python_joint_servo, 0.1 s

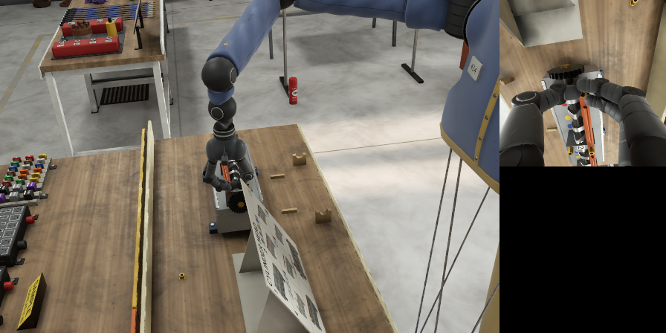R joints 94 42 -108 103 -75 -1 163, 752 -260 175, 0 -1 -100, 98 -22 1, 0, tips 0 -13 160, 15 0 155, -15 14 161. Torso joints 850. Base. Camera 873 1090 1081, -12 -84 -52, -98 17 -5
arm.servo_j([1.641, 0.738, -1.891, 1.790, -1.304, -0.025, 2.836])
arm.gripper.move(0.000)
arm.move_thumb(0.000, -0.013, 0.160)
arm.move_index(0.015, 0.000, 0.155)
arm.move_middle(-0.015, 0.014, 0.161)
torso.move(0.850)
base.move(0.000, 0.000, 0.000)

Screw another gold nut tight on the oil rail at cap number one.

arm.servo_j([1.643, 0.739, -1.889, 1.791, -1.307, -0.023, 2.839])
arm.move_thumb(0.000, -0.014, 0.160)
arm.move_index(0.015, 0.001, 0.155)
arm.move_middle(-0.015, 0.015, 0.161)
